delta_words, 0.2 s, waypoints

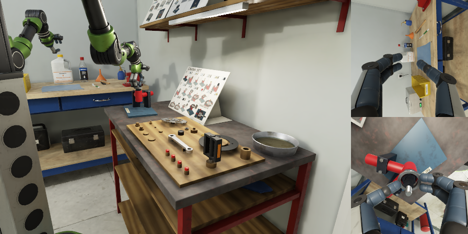R -225 220 1303, 2 100 1, -29 2 -96, 34, tips 0 -25 129, 12 26 131, -12 26 131. L -725 -19 1403, -4 30 95, 1 95 -30, 30, tips 0 24 145, 12 -23 146, -12 -23 146. Base. Camera 1223, 0 30 95, 100 -1 0

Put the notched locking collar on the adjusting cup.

R down 3 close 15t500509496i500493497m500493496 L right 0 tipaway 0 open 1t500500500i500500500m500500500 B500500500
